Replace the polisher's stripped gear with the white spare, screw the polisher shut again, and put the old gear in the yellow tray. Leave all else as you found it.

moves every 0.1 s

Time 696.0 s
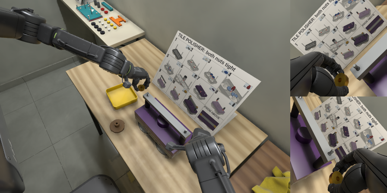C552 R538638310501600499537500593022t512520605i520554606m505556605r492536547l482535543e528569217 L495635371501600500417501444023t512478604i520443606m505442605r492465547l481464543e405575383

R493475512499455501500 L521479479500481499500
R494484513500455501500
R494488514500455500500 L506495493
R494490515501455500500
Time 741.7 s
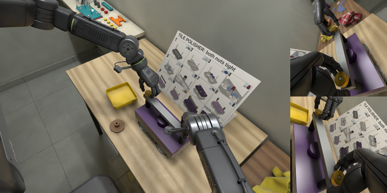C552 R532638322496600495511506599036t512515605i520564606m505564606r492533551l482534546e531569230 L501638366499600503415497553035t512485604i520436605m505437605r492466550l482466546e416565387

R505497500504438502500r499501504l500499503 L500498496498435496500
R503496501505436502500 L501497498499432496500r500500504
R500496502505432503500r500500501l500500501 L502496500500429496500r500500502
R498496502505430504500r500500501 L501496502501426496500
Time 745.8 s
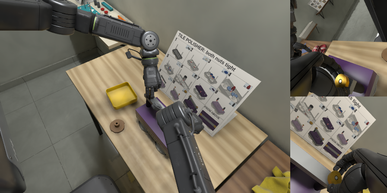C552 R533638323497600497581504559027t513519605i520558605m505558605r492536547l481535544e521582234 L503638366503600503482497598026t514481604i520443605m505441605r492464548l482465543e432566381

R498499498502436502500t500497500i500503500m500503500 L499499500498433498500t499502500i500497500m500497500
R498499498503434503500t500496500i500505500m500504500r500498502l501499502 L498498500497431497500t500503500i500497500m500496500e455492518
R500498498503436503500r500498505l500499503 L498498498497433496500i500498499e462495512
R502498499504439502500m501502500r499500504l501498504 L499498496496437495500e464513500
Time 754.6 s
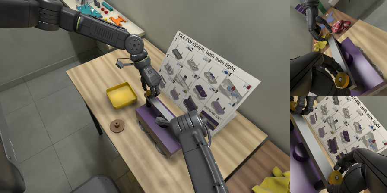C552 R532638322498600497547504588032t513517605i520561605m505561605r491534548l481534544e525577229 L503638367501600504428498569033t514484605i520438605m505438605r492466549l482465544e421565386

R500499498501456502500r500499503 L498498496497435497500t499502500i499496500l500500503e464513501
R501499499502456502500t500498500 L500498495497435496500i500498500r500500505l500502504e467530489
R501498499502455502500r500500502l500500501 L501497497497434495500i500499500l500501503
R502498499502455501500m501500500r500500502l500500501 L501497500499432495500i500501500r500500504
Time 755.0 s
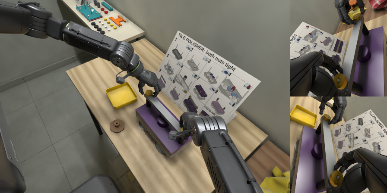C552 R532638322497600496500504600036t513515605i520563605m505563605r491534552l482533547e531568230 L502638365500600501400500508036t513485605i520436605m505437605r492466554l482467548e410571385

R502498499502455501500i500501500l500500501 L501497502500431495500l500500501
R501498500502455501500r500500502l500500501 L501497502500430496500l501501502e507542463
R500498501503455502500l500500501 L500497503500431496500
R499497501503465502500r500500502l500500501 L500497502501446497500e520525471
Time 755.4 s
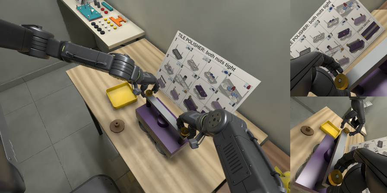C552 R533638322498600497454502589037t513514605i520564605m506563605r491534554l482533548e533565236 L503638365502600500420502440036t513485605i520437605m505437605r492466555l482467550e410585374

Rl500500501 L499498501501466498500
hold
Rl501500501
R498499499500499500500
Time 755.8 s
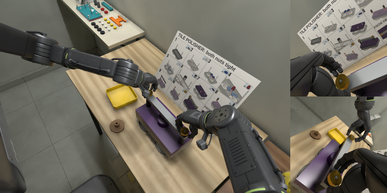C552 R533638322497600498443500582037t513514605i520564605m506563605r492533555l482533549e532566239 L503638366503600502435503424036t513485605i520437605m505437605r492466555l483467550e413588370

hold
hold
R499500499501500498500t500502500i500498500m500499500 L499501500499500502500t500498500i500502500m500502500
R499501499502500497500t500505500i500495500m500495500 L500501500498501503500t500495500i500505500m500505500
R499501499502500497500t500505500 L500501500t500495500i500505500
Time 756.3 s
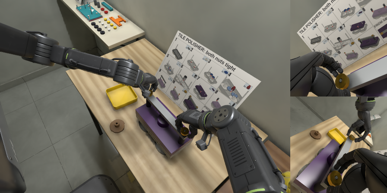C552 R533638322498600499443500582033t513516605i520562605m506562605r492534555l482533550e532566238 L503638366501600501435502424032t513483605i520438605m505439605r492466555l483467550e413588369

Rt500505500i500495500m500495500 L500500500499500501500t500495500i500505500m500505500
Rt500501500i499500500m499500500 Lt500495500i500505500m500505500
Rt501513497i499494499m499494498r500500499l500500499 L499500500500502500500t501486496i499507498m500506498r500500499l500500499
Rt503528489i498487496m499487495r500500498l500500498 L499500499500511500500t504466485i498516494m500515493r500500497l500500498
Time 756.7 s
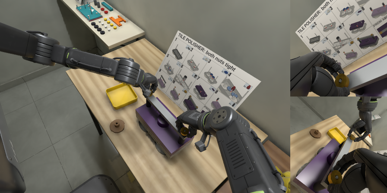C552 R533638322500600500443500582026t513520604i520558605m505559605r492534555l482533550e532566238 L503638366500600500434500425024t513480605i520443606m505443606r492466555l482467550e414588370

Rt504534484i498482494m500483493r500500497 L499500499500522500500t507453471i497524489m499523487
Rt503531486i498484495m500485494l500500498 L499499500500530500500t506456473m499522488l501500498
Rt503530487i498483494m500484493r500500498l501500498 L499499500500533500500t506455471i497525489m498524487r499500498l501500498
Rt503527489i498485495m499485494r500500498 L499499500500525499500t505457475i497523491m499522489r499500498
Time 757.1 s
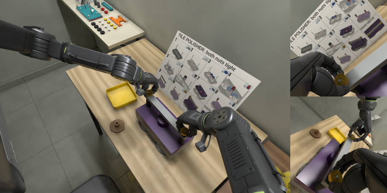C552 R533638322500600500443500582022t513523604i520557605m505557605r492533552l482533547e532566238 L503639366500600500417500444021t514477604i519444605m505444605r492466552l483467547e411585374

Rt502524491i498488496m499488495r500500498l501501498 L499499500500515499500t503462479i498520492m499519491r500500498l500500498
Rt502519494i498491498m500491497r500500498l500500498 Lt501467485i500517494m500516493r500500498l500500498
Rt501514496i498493498m501493498r500500498l500500498 Lt498474490i503515496m502512496r500500498
Rt501510498i499495499m501495499r500500498l500500498 L499499500t496478492i500512497m501510496r500500498l500500498
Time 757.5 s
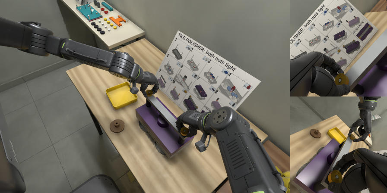C552 R533638322500600500443500582023t513522604i520557605m505557605r492533550l482534545e532566238 L503638366501600500410501456022t515478604i520444605m505444605r492466550l482467545e409583376

Rt500508498i499496499m500496499r500501498 Lt496483495i499509498m500508497r500499498
Rt500506499i499497500m500497500l500501499 L499499500500502500500t496489497i499505499m500505498l500499499
Rt500505499i499498500r500501500l500501500 L499499500500510500500t498490498i499504499m500505499
Rt501510498i499495499m500495499r500502500 L499499500500519500500t499487497i499506499m500506498r500499499
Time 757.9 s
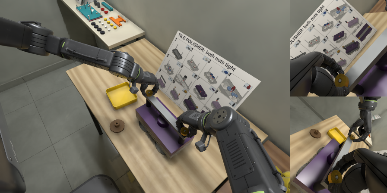C552 R533638322500600500443500582024t513521604i520558606m505558606r492534548l482534543e532566238 L503638366500600500409500458024t512479605i520444605m505443605r492465548l482467544e409582376

Rt501511497m500495498 L499499500500526500500t500480494i499509497m500510496l500499500e499481516
Rt501510498r500501499 L499499501500528500500t501474490i498512496m499513494
Rt501509498l500500499 L499499501500522500500m499513495l500499499
Rt501511497r499501499 Lt503471489i498514496m499515494r499499499
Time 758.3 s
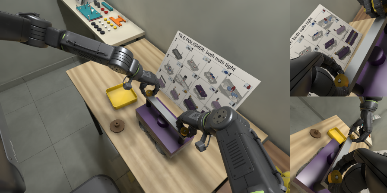C552 R533638322500600500443500582024t513521604i520557605m505557605r492536548l482535543e532566238 L503638365500600500401500484022t512479604i520444605m505443605r492465547l482466543e409577381

Rt501512497i499494498m500494498 Lt503467486i498516495m500516493
Rt501513497 Lm500517493
Rt501514496i499493498 Lt502469487i498515495m499516494
Rt501516495i499492498m500492497 Lt502472489i498513495m499514494
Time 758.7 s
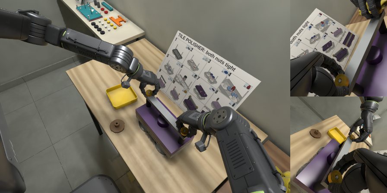C552 R533638322500600500443500582023t513522604i520557605m505557605r491536547l482535543e532566238 L503638366500600500401500489022t513479604i521445605m505444605r491464547l482465543e409576381

Rt501513497i499494499m500494498 Lt501479493i498509497m499510496
Rt500504499i500498499m500498499 L499498500t500493499i499503500m501503499
R499498500500499500500t500499500i500501500m500501500 L499497500t500501500i500499500m501500500
Rt500498500i500501500m500501500 Lt500501500i500499500m501499500
Rt500498500i500502500m500502500 L499498499500496500500t500501500i500499500m500498500
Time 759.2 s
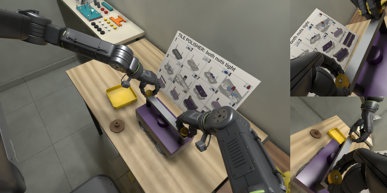C552 R533638322500600500442500581027t513519604i520559605m505559605r491536547l482535543e532566238 L503638366500600500401500489026t513481605i520443606m506442606r491464547l482465543e409576382

Rt500498500i500503500m500503500 L499498499500479500500t500502500i500498500
Rt500496500i500505500m500505500r500499501l500500501 L499499498500459500500t500505500i500494500m500495500r500501501l500500501
R499499499500501500500i500503500r500500503l501498502 L499499499500443500500i500494500m500495500l501502502
Ri500502500r500499504l500499504 L499499499501438499500t500503500r500502505l500501503e520533465
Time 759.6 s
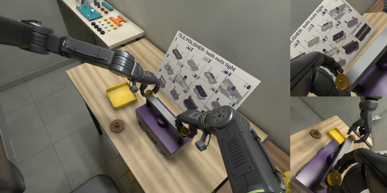C552 R533638322500600500442500582035t513516604i520563605m505563605r491536549l482534544e532566238 L503638366499600499413499450036t513485605i520437606m506437606r491465548l482466544e409582377

L499498499501452499500m499499500r500501503l501502504
Rr501498504l500500502 Lr500501503l500501505
Rl500500503 Lt500499500r500500504
Rr500499503
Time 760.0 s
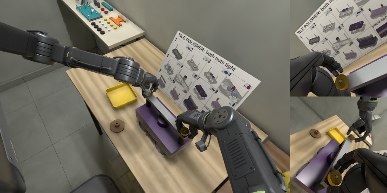C552 R533638322500600500443500582036t513515604i520563605m505564605r492534553l482533548e532566238 L503638365500600500434500425037t513485605i520436606m505436606r491466553l482468549e414588370

Lr500500503
Rr500500502l501500502 Ll501500501
Rt500503500i500498500m500497500r500500501 L499500499t500496500i499504500m500504500
R499500499t500505500i500495500m500495500 L499501500t500494500i499506500m500506500
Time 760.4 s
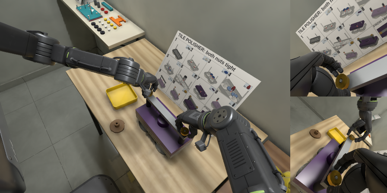C552 R533638322500600500443500582033t513516604i520562605m505562605r492534555l482533550e532566238 L503638366500600500434500425032t513483605i520438606m505438606r491466555l482468550e414588370

Rm500495500 L499502500i500506500
Rt500504500i500495500m500495500 Lt500495500i500506500m500506500
R499500499t500505499i499498500m500497499 Lt500490497i500506498m500505498
Rt502525492i498488497m500488496r500500498l500500498 Lt503470488i498515495m499514494r500500498l500499498
R499500499t505541478i497479492m499480490 L499500500500502500500t506456474i497523490m499522488l501500498
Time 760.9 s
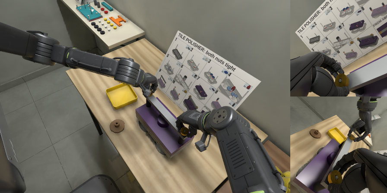C552 R533638322500600500443500582024t513522604i520558605m505558605r492534555l482533550e532566238 L503638366500600500434500425023t513478604i520443605m505443605r491466555l482468550e414588370

Rt506543475i497477491m499478489r500500497 L499500500500511500500t506456474r500500497l501500498
Rt506539479m499479490l501500498 L499499500500521500500t507456474i496524490m500523489l501500498
Rt504534484i499481493m501482492r500500498 L499499501500530500500t506460477i495522491m502521490r500500498
Rt502528488i501484495m503486494r500500498l501500498 L500499501500533500500t504464482i495519493m501518492r500500498l500500498
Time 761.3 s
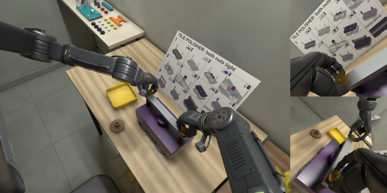C552 R533638322500600500443500582020t515523604i518557605m500555604r492534552l483533547e532566238 L503638365500600500422500437020t513477604i522445605m504444605r491466552l483467547e412586372

Rt499521493i501488497m505492497r500500498l500500498 L500499500500525499500t503470487i495515495m501515494r500500498l500500498
Rt498515495i499492498m502494498r500500498l500500498 L499499501500515499500t501477492i498512497m503510496r500500498
Rt498511497i498494499m501495499r500500498l500500498 Lt499484495i498508498m503506498r500500498l500499498
Rt498508498i499496499m500496499r500500498 Lt497488496i499507498m501505498r500499498
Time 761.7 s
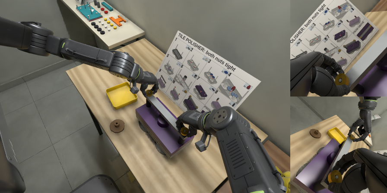C552 R533638322500600500443500582023t513522604i521557605m505557605r492534550l482533545e532566238 L503638366500600500411500455022t515478605i520444605m504444605r492466550l482467545e409583376

Rt499506498i499497499m500497499r500501498 Lt497491498i499505499m501503499r500499498
Rt499505499i499498499m500498499r500501499l500501499 Lt497490498l500499499
Rt500506499i499497499m500497499r499502500l500501500 L499500500500502500500t499482495i498508498m501507497r500499499
Rt500511498i499494499m500495499 L499500499500510500500t501473490i498513496m500512495
